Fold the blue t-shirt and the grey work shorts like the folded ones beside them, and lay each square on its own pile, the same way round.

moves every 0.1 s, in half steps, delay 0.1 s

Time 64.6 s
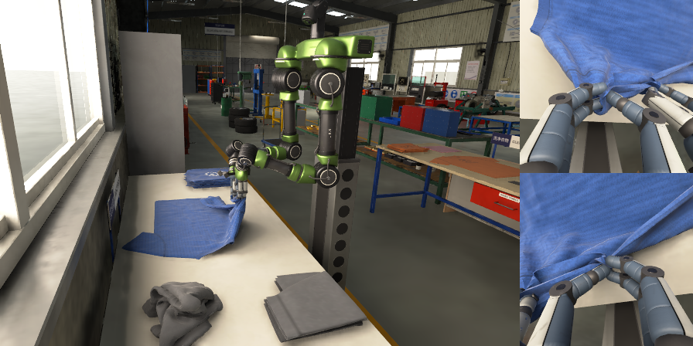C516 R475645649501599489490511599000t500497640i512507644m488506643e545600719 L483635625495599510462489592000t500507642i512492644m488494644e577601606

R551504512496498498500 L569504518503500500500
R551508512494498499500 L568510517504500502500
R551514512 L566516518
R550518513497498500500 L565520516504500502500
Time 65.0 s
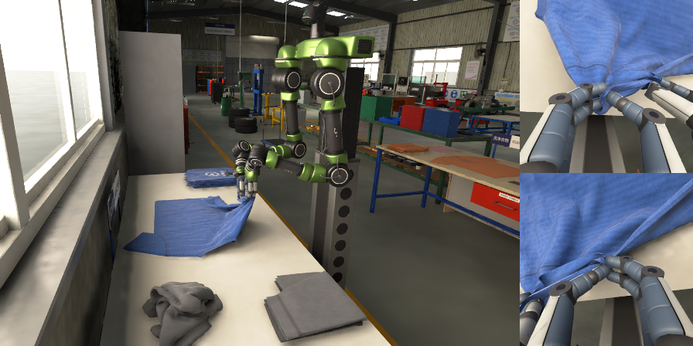C516 R483646650502599487489513599000t500497640i512507644m488506643e552599723 L494636627494599512462487592000t500507642i512492644m488494644e588599606

R549520512497498500500 L562526516
R547522513497498500500 L558528514504500502500
R546524512497498500500 L555530514
R542526510497498500500 L553532514503500500500
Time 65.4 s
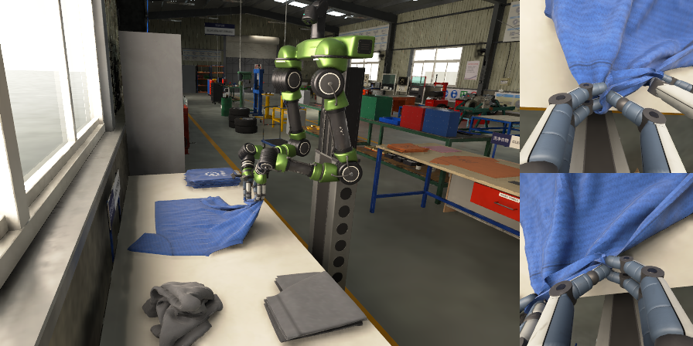C516 R491650652502599485488515598000t500497640i512507644m488506643e557597728 L503641630494599514462485591000t500507642i512492644m488494644e599595606

R539526509497498500500 L550532513503500500500
R536526509497498500500i500482491 L547532510503500500500
R533524509497498500500 L542530510503500500500
R529522507497500500500 L536528509503500500500
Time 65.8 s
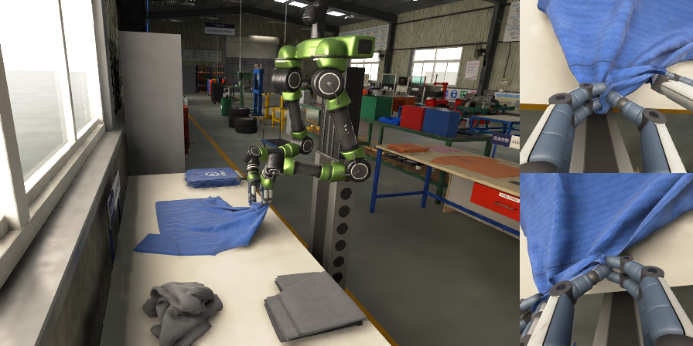C516 R497654654502599484487516598000t500497640i512507644m488506643e561595732 L510646632493599515462483591000t500507642i512492644m488494644e607592604

R521514506 L526520507
R511508504
hold
hold
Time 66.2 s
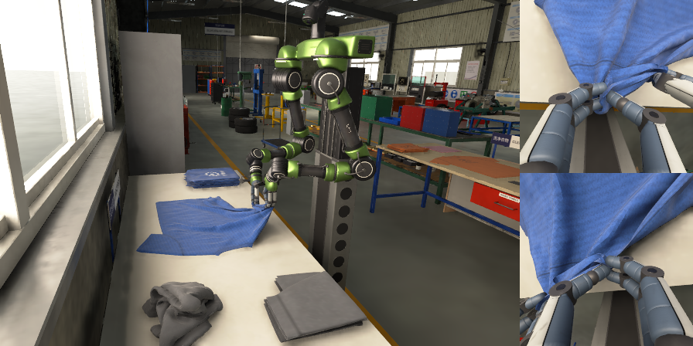C516 R499656654502599483487517598000t500497640i512507644m488506643e563594734 L514648633493598516462483591000t500507642i512492644m488494644e610591604

hold
hold
hold
R500500500
hold
hold
hold
hold
R500500500
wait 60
R503506503 L504506502
R507512505 L509512505
